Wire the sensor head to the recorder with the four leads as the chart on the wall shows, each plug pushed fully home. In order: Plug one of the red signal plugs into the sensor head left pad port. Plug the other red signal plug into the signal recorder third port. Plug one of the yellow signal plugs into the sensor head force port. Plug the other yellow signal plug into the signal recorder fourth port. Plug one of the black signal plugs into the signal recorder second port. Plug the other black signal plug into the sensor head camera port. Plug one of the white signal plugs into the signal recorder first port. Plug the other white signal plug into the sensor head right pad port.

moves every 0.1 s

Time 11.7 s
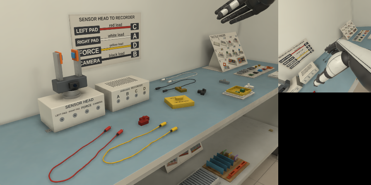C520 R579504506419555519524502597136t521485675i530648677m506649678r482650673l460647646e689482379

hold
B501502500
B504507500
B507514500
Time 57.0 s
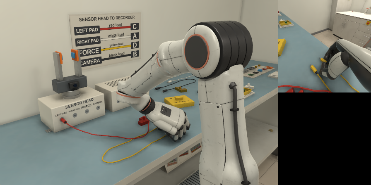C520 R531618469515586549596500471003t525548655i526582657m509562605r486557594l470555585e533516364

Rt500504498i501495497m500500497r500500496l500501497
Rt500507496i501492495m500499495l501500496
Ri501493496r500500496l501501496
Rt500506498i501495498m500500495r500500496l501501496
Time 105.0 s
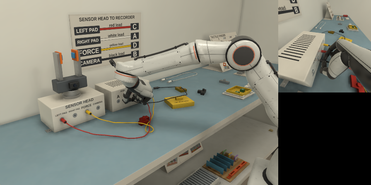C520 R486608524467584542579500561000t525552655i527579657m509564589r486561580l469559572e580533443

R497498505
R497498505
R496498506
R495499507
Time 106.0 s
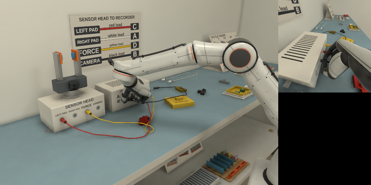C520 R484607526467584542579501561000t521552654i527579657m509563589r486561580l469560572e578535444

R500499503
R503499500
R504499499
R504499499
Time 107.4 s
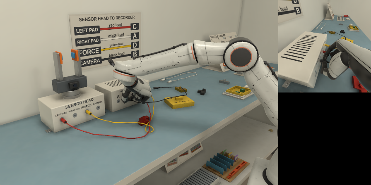C520 R484607526467584542579500562000t522550655i528579657m509563589r486561580l469560572e579534444

Rt501498500i499503500
Rt501495500i499507500m500499503r500499502l500499502
Rt501495500i498506499m500499508r500498506
Rt501497500i498504499m500499508r500498505l501497507
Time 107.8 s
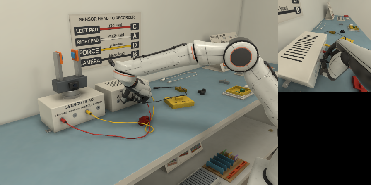C520 R485608526467585542579500562005t523547655i527584657m509563591r486560581l469559573e579534444

Rt501501500m500500509r500498509l501498504
Ri499500500m499500508l501498508
Rm499500507r500499507
Rm500500503r500500503l501499505
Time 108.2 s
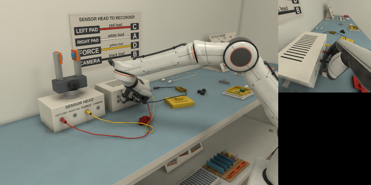C520 R484608526467585542578500562006t524547655i525586657m509562603r486558591l470556582e579534444

Rm500500502r500500503
Rl500500502
R502497500l500500501
R506490495m500500501
R510482490
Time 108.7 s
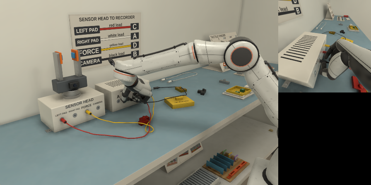C520 R485606525467585542579500562006t524547655i525586657m509562605r486558594l470555585e580533443

R513477487500496500500
R514478488500492500500
R513479489500487500500
R512481489499484500500
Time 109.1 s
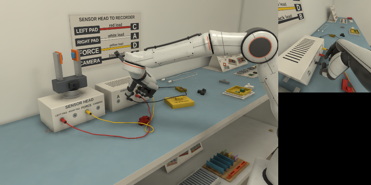C520 R490597520462584538570500571006t524547655i525586657m509561605r486558594l470555585e592525439

R511483490499485500500
R510485492500488500500
R506490496
R503496499
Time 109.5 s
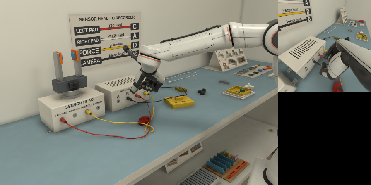C520 R494590516456584531557500582006t524547655i525586657m509561605r486558594l470555585e603520436

R501500500499500500500
hold
R501499500500500500500
B500501500
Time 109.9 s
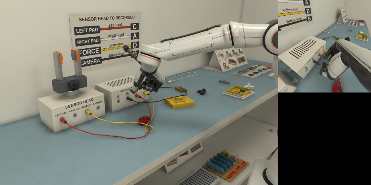C520 R493591516456585530557500583006t524547655i525586657m509561605r486558594l470555585e603520436

R501499500 B503509500
B507523500
B511537500
B514547500
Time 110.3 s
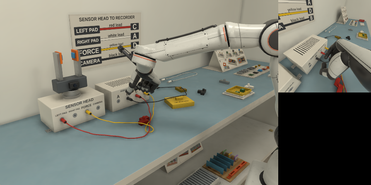C520 R487591510455584530556501583006t524547655i525586657m509561605r486558594l470555585e596520430

B515549499
B513544499
B510534500
B506518500
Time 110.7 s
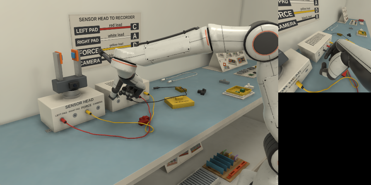C520 R471591496456585530557500582006t524547655i525586657m509561605r486558594l470555585e581520417

hold
hold
hold
hold
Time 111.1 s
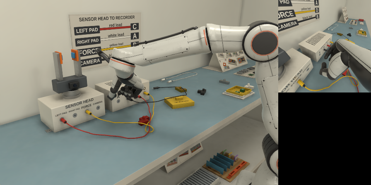C520 R471591496456585530557500582006t524547655i525586657m509561605r486558594l470555585e580520416

hold
hold
hold
R507499509t501498500i500502500
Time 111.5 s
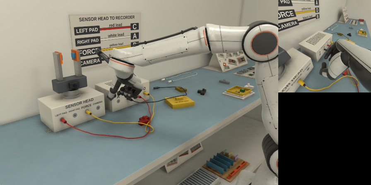C520 R470591496456585530557500582006t524547655i525586657m509561605r486558594l470555585e580520416

R513500519500498500500
R520500528500496500500t500498500
R525500533499493499500
R530499536498490498500
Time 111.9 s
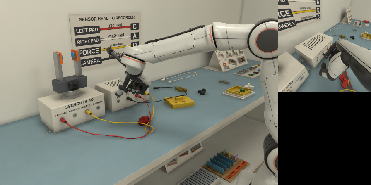C520 R479592509455586525550501587009t524545655i525588657m509562605r486558594l470555585e585518417

R534499538498488497500
R537499538498488495500
R538499537498488494500
R538499536499488494500
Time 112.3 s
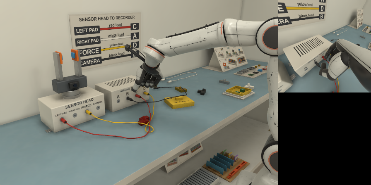C520 R492592523457589515535501594009t524545655i525588657m509562605r486558594l470555585e593517419

R538499536499487495500
R538500535499487496500
R539500536500488497500
R538500536501488499500
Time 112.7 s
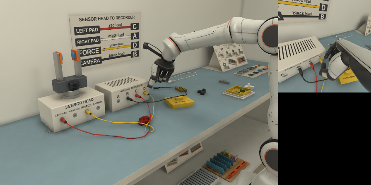C520 R509593538461592505515501599009t524545655i525588657m509562605r486558594l470555585e596517422

R535500535501488501500
R532500535501489503500
R528500537501490505500
R522500541501490506500
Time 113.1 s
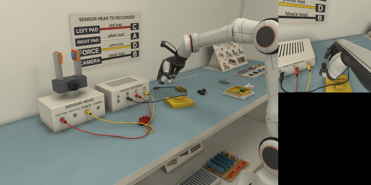C520 R523593556457590497495501600009t524545655i525588657m509562605r486558594l470555585e598518430

R515500546501489507500
R506501548500488507500
R499503549500488507500
R496507547500489507500
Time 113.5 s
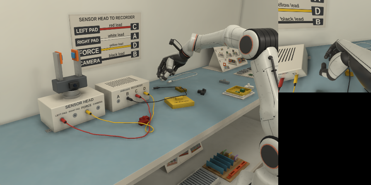C520 R524594576451586487476501597009t524545655i525588657m509562605r486558594l470555585e596527451

R498514544500490506500
R502519537500492504500
R505522528500495503500
R507522520501498502500
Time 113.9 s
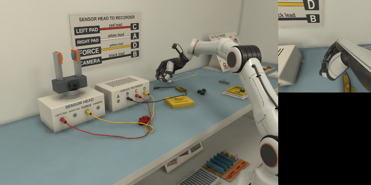C520 R525603591450584480465502594009t524545655i525588657m509562605r486558594l470555585e594544472

R505517512
R504512507
hold
hold
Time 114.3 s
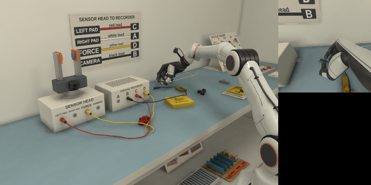C520 R527608594449584481466500594009t524545655i525588657m509562605r486558594l470555585e595549475

hold
R500499499
hold
R497503502
R493508506500499500500
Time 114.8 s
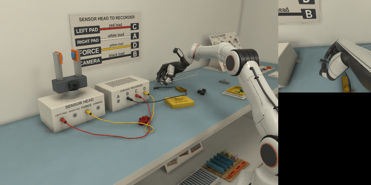C520 R526608595449584481466500594009t524545655i525588657m509562605r486558594l470555585e595549476

R491513508
R492515508
R495515506501500501500
R498514503
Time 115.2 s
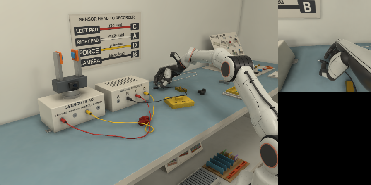C520 R523615598449584480464500593009t524545655i525588657m509562605r486558594l470555585e593556481

R500511500
R500508499
R500504499
hold
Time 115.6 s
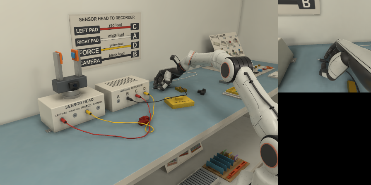C520 R523618599449584481465500594009t525545654i525588656m509562605r486558594l470555585e593557481

Ri499501500
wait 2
R500502499
R500500499t499501501i499500501
R500499499t499505501i500496501
hold
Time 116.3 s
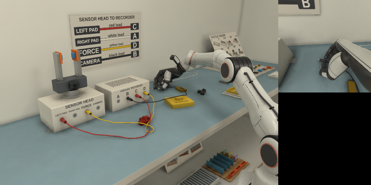C520 R523618599449584481465500594006t524547655i525587657m509561605r486558594l470555585e593557481

Rt500505500i501495500
Rt500503500i501494500
Rt500503500
Ri501495500
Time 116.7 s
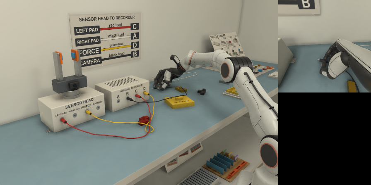C520 R523618599449584481465500594001t525549655i526581657m509561605r486558594l470555585e593557481

Rt500499499i500499499
Rt500502498i500497498m500500499r500500499l501500499
Rt500505497i501494497m500500496r500500496l501501496
Rt500508497i501492496m500499495
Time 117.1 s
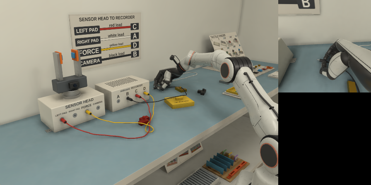C520 R523618599449584481465500594000t525550654i526579656m509562603r486558592l470556582e593557481

Rt500505498i501495498m500500495r500500496l501501496
Rt500503499i500497499m500500495r500500496l501501496
Rm500500495r500500496
Rm500500496r500501496l500500497
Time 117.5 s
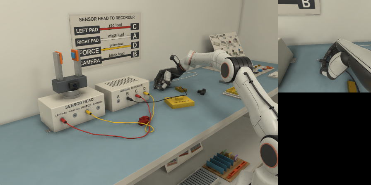C520 R523618599449584481465500594000t525550654i526579657m509561596r486558587l470557578e593557481

Rm500500496r499501496l500500497
hold
Rm500501497r499501497l500501498
R500492499
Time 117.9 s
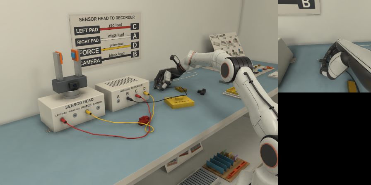C520 R523618599449584481465500594000t525550654i526579657m509562593r486558583l469558575e593557481

R500483499
R500472498m500501499r500502499l500501499
R500464498
R498457496500502499500t500504499
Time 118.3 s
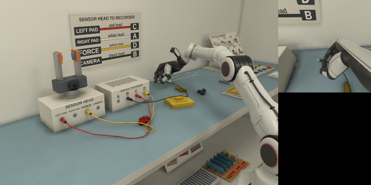C520 R523606599449584481465500594000t525550654i526579657m509563591r486560582l469559574e593556480

R495453492499504499500t500505499i501496498r500501499
R491451485499506500500t500506498i501495497m500501499r500501498l501500499
R488454479499508499500i501494497m500501498
R484457474499510499500t501507497i501493496
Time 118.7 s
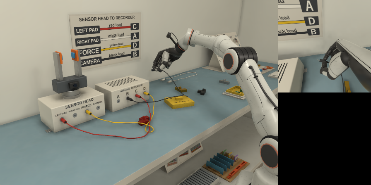C520 R518585592447584486476502597000t524550654i526579657m509564590r486561580l469559573e591546473

R481460471499510499500
R479463468499510499500
R478466466499511499500t501508497i501492496
R477467464499511499500
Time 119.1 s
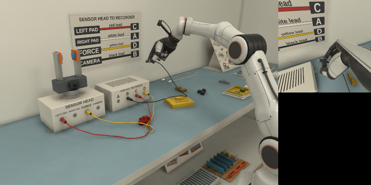C520 R509570579445583493493503600000t524551654i526579656m509564589r486561580l469559573e589533457

R476469463499510499500
R475472462499510499500
R474474461498510499500
R475474461498510499500
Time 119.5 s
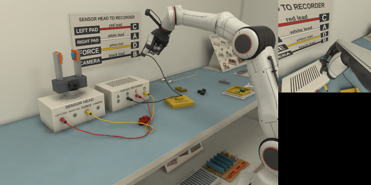C520 R498558563445583501510505599000t524551654i526579656m509564589r486561580l469559573e587525443

R476475461498510499500
R476477458498510499500
R477480457498510499500
R478485454498510499500
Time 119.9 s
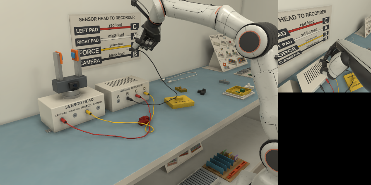C520 R487549545445583509526507596000t524551654i526579656m509564589r486561580l469559573e586522433

R482490452498510499500
R488500451498510499500
R494509450498510500500
R501520454498510500500
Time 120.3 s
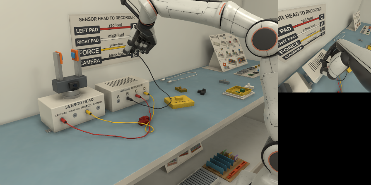C520 R483550524447583516542509591000t524551654i526579656m509564589r486561580l469559573e588518423

R507529460497510499500
R508536462497510499500
R506538464497510500500
R500539464497510500500
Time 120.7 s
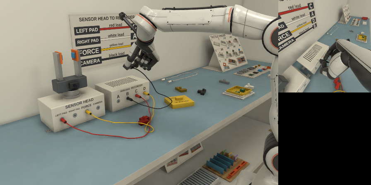C520 R486565508449583523556512582000t524551654i526579656m509564589r486561580l469559573e594516415

R494539465498511499500
R486538467498511499500
R480537469497510499500
R475537470497510500500
